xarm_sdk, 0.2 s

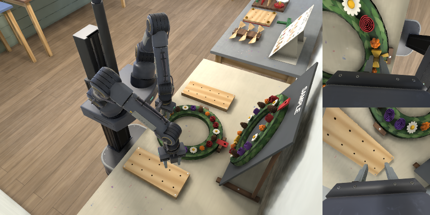R 527 -292 132, 0 0 -100, 70 71 0, 49. L 315 -2 47, 0 0 -100, -100 0 0, 17. Base. Camera 825 -770 1105, -39 56 -73, 85 53 -5
right.set_servo_cartesian([527.0, -292.5, 132.0, 179.9, 0.2, 135.2])
right.set_gripper_position(381)
left.set_servo_cartesian([315.1, -1.7, 46.9, 179.7, 0.1, -89.9])
left.set_gripper_position(130)
base.move(0.0, 0.0, 0.0)

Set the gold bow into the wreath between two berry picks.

right.set_servo_cartesian([527.2, -292.5, 131.8, 179.9, 0.2, 135.2])
left.set_servo_cartesian([315.4, -1.5, 46.3, 179.7, 0.1, -89.9])
left.set_gripper_position(239)
base.move(0.2, 0.1, 0.0)
